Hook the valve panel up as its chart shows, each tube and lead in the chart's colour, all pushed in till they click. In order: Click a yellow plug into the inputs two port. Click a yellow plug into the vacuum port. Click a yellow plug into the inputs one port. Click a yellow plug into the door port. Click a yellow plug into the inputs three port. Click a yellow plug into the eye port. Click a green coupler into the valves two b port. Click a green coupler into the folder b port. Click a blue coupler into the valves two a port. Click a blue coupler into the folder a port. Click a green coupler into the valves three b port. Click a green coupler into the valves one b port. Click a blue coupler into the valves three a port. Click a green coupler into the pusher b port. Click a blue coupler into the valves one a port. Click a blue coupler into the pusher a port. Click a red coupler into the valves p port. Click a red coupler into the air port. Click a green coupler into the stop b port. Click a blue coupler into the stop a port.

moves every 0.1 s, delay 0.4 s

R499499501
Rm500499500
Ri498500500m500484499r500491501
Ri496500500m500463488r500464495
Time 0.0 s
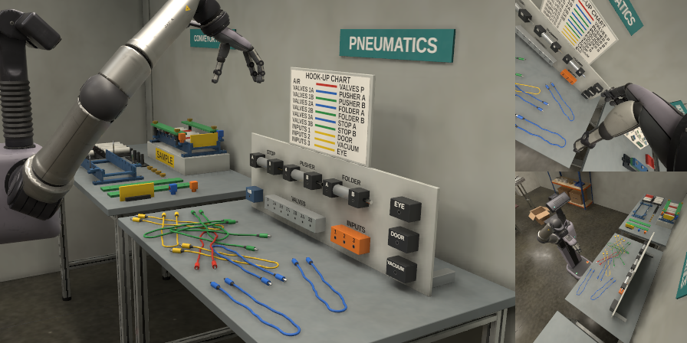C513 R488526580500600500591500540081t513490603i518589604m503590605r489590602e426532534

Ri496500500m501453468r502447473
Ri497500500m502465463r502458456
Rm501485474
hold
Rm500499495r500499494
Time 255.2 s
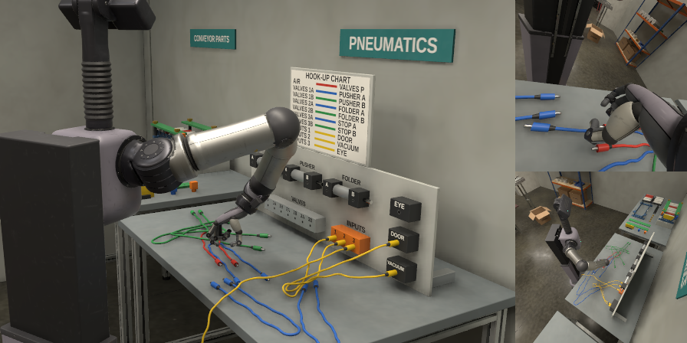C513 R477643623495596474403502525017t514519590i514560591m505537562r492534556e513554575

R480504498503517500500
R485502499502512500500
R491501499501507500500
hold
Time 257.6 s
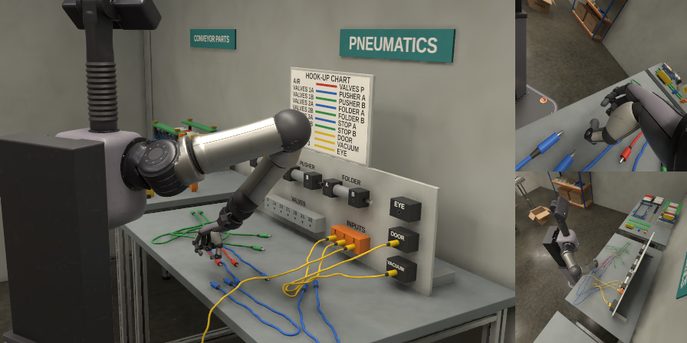C513 R473646606487598484422500562017t514519590i514560591m505537562r492534556e523553553

B481465500
B487477500
B494490500
hold
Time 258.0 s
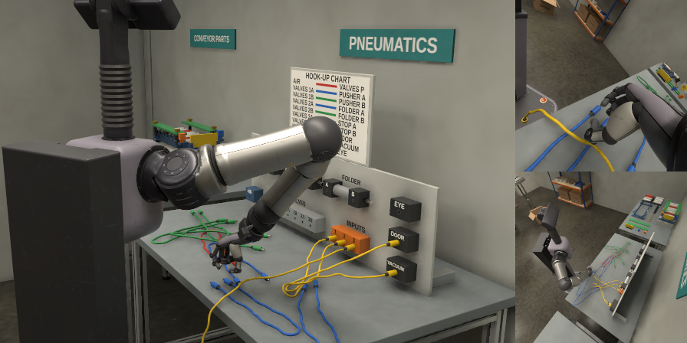C513 R485646584487598484422499562017t514519590i514560591m505537562r492534556e534553532

hold
hold
hold
hold
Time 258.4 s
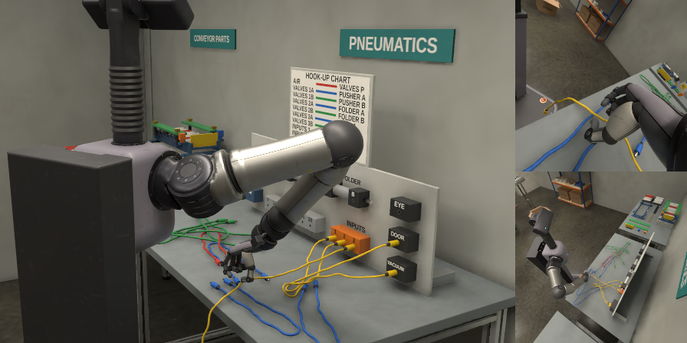C513 R488646578487598484422499562017t514519590i514560591m505537562r492534556e538552527

hold
hold
R496503501
R492508500500499500500
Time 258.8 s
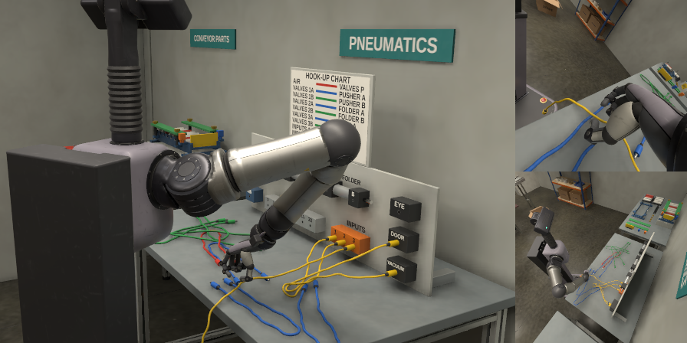C513 R488646579487598484422499562017t514519590i514560591m505537562r492534556e538553526

R487516500500498500500
R482522500500497499500
R480525500
R481525500500498500500
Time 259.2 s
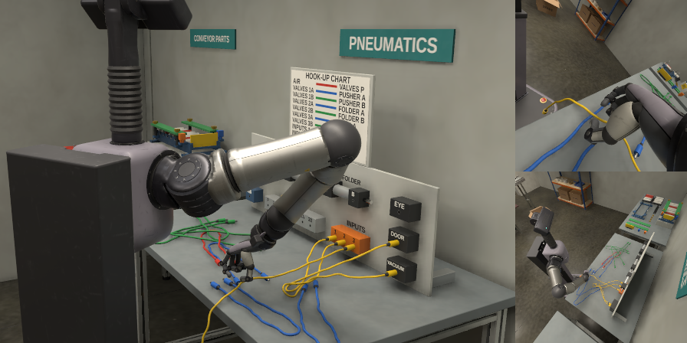C513 R487647579487598484422499562017t514519590i514560591m505537562r492534556e538553528

R486522500
R492519500500499500500
R497513500
R498509500
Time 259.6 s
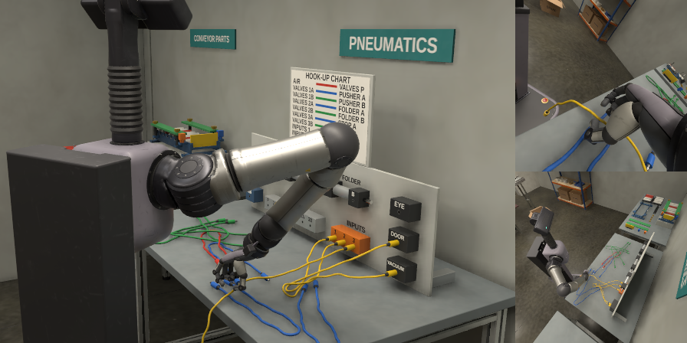C513 R482654579488598483420500560017t514519590i514560591m505537562r492534556e538557538

hold
R499502500
hold
Rt500503500i500496500
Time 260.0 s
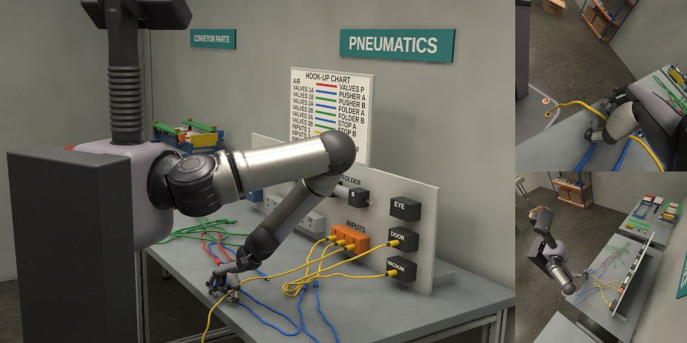C513 R480660579488598483419500559017t514519590i514560591m505537562r492534556e538561542

hold
Rt500503500i500495500
Rt500503500i500495500
Ri500495500
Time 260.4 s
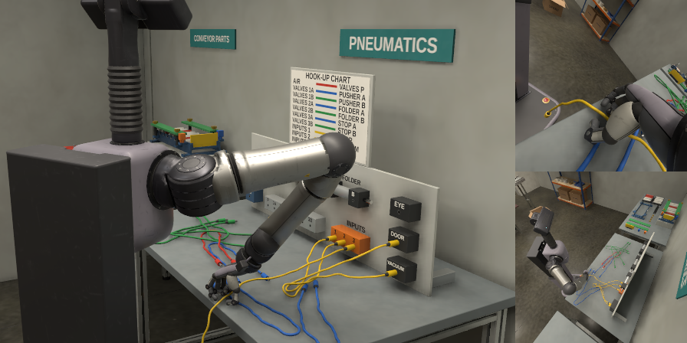C513 R480661579488598483419500559016t514520590i514559591m505537562r492534556e538561542

Rt500503500i500495500
Rt500503500i500495500
Rt500503500i500495500
Rt500503500i500495500
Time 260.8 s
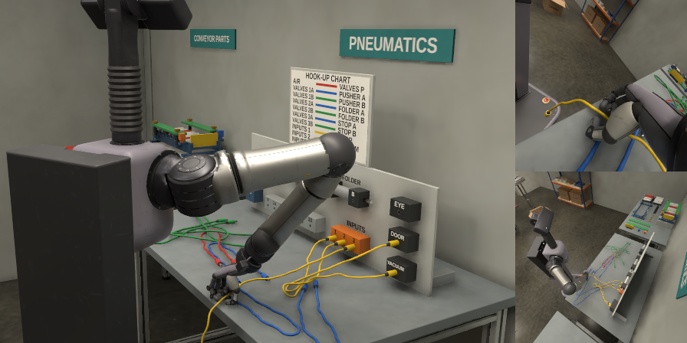C513 R480661579488598483419500559009t514523591i515553591m505537562r492534556e538561542

Rt500503500i500495500
Rt500503500i501495500
Rt500504500i501495499
Rt500504500i501495499
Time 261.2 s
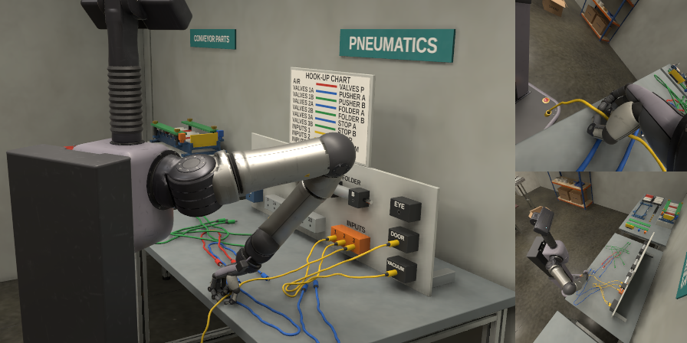C513 R480661579488598483419500559003t514527591i515547592m505537562r492534556e538561542

Rt500505500
Rt500501499i500499499
Rt502509495i502491493m500500499r500500498
Rt503518489i504484486m500500497
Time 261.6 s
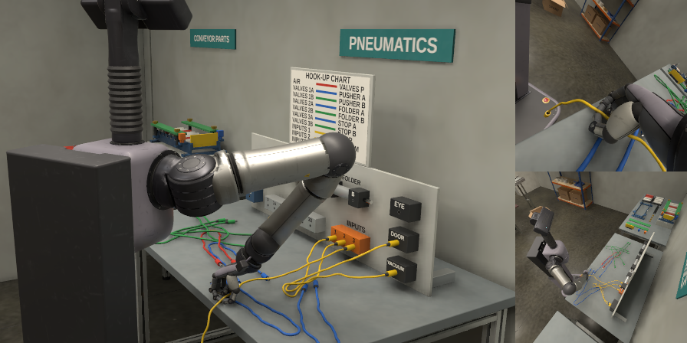C513 R480661579488598483419500559000t514530591i516543592m505537562r492534556e538561542

Rt504521486i505482484r500500497
Rt503516491i504485489m500500497
Rt502509495i502491494m500500497r500500498
Rt502510495r500500498
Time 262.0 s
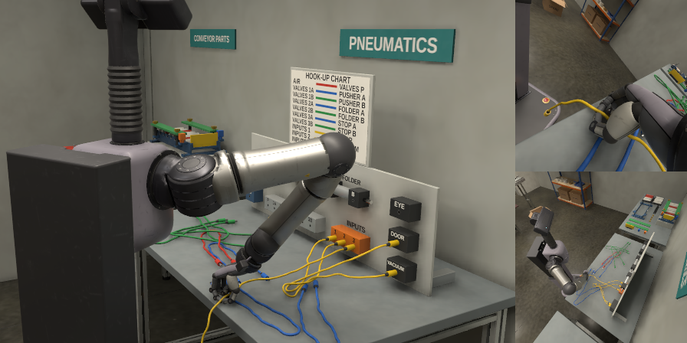C513 R480661579488598483419500559000t514531590i516542591m506537561r492534555e538561542

Ri502490493m500500497r500500498
Rr500500498
Rm500500498r500500498
Rt502511494m500500498r500500498
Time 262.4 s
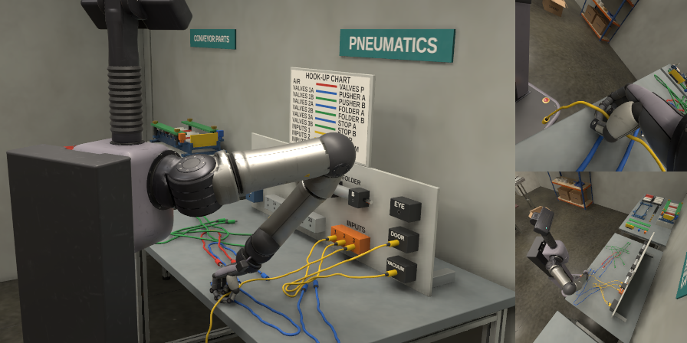C513 R480661579488598483419500559000t514533589i517539590m506537558r492534552e538561542

Rm500500498r500500498
Rm500500498r500501498
hold
hold
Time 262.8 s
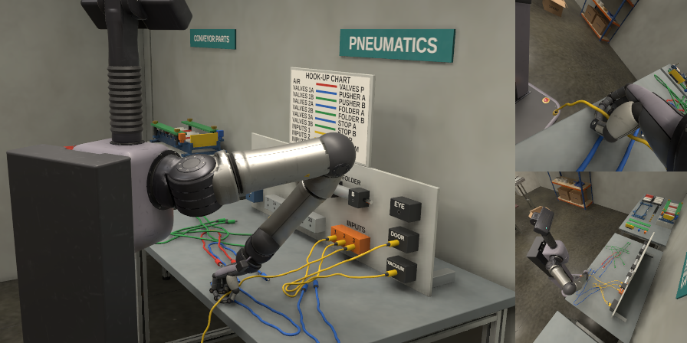C513 R480661579488598483419500559000t514533590i517539590m506537555r492534550e538561542

Rr499501499
Rt503513493i503488491
Rt503516491i503486489
Rt503518488i504484486
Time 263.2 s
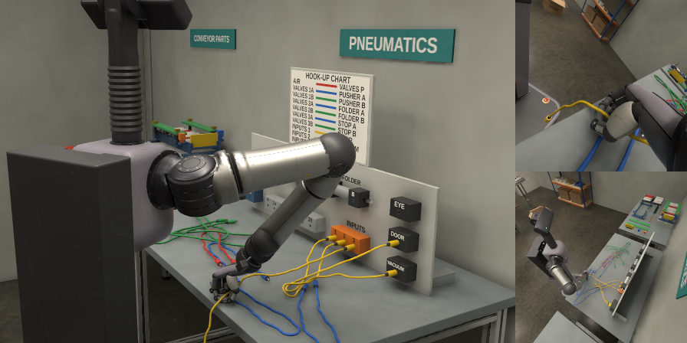C513 R480661579488598483419500559000t514533590i517539590m506537553r492535548e538561542

Rt504520486i505483484
Rt504522484i505481481
Rt505523483i506480480
hold
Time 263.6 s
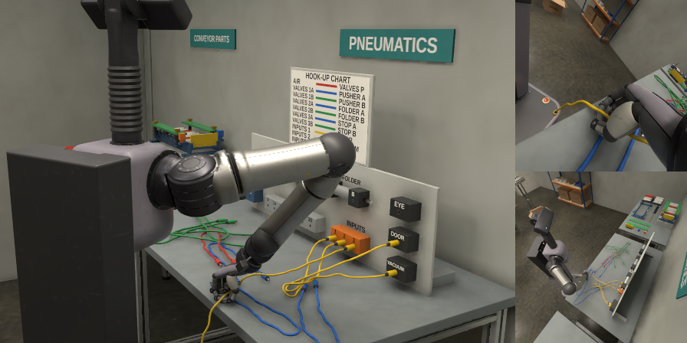C513 R480661579488598483419500559000t514534590i517539591m506537553r491536547e538561542

hold
Rt505523482
hold
hold
